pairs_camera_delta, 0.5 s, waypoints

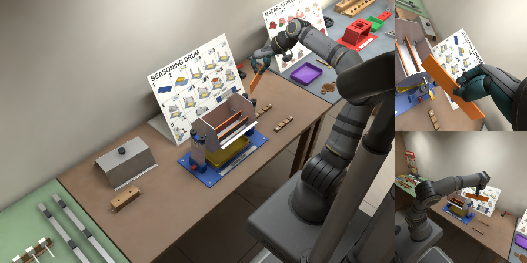R 223 -217 1361, 0 70 72, -93 -27 26, 0, tips 14 34 103, 21 44 105, 5 44 105. Base. Camera 1116, -1 -69 -72

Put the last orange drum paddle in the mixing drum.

position x=-5 y=+2 z=-4 rotation rx=+0.2 ry=+0.1 rz=-0.2 thumb thumb_x=+2 thumb_y=+27 thumb_z=-15 index index_x=-6 index_y=-15 index_z=-8 middle middle_x=-1 middle_y=-13 middle_z=-9 | base forward=+1 left=+91 turn_left=+0.1
